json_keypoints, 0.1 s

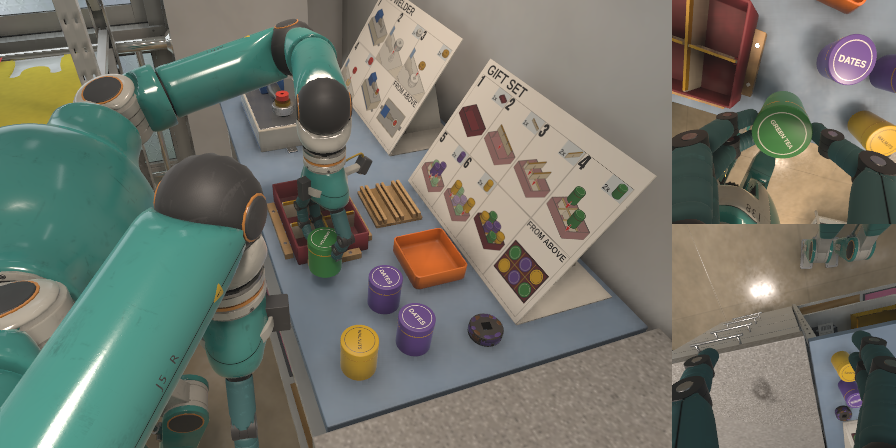R 292 -294 1071, 0 0 -100, 0 100 0, 126, tips 0 -75 146, 12 74 147, -12 74 147. L 405 17 979, 0 0 -100, 44 -90 0, 47, tips 0 32 145, 12 -33 146, -12 -32 146. Base. Camera 338 -568 1517, 11 75 -65, 99 -14 0
{"right": {"points": [291.8, -294.5, 1191.3, 291.8, -367.5, 1071.2, 291.8, -221.4, 1071.4], "thumb": [0.0, -74.9, 145.6], "index": [11.5, 73.7, 146.7], "middle": [-11.5, 73.6, 146.7]}, "left": {"points": [405.2, 16.4, 1099.1, 419.6, -13.4, 978.9, 390.2, 47.1, 979.2], "thumb": [0.0, 32.0, 144.8], "index": [11.5, -32.6, 146.5], "middle": [-11.5, -32.3, 146.2]}, "base": [0.0, 0.0, 0.000]}

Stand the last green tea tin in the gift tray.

{"right": {"points": [291.7, -294.1, 1191.1, 291.7, -367.1, 1071.1, 291.7, -221.0, 1071.2]}, "left": {"points": [400.7, 50.7, 1101.4, 412.8, 27.6, 981.4, 388.3, 74.4, 981.5], "thumb": [0.0, 8.7, 138.1], "index": [11.5, -14.4, 142.5], "middle": [-11.5, -14.1, 142.0]}, "base": [0.0, -0.2, 0.000]}
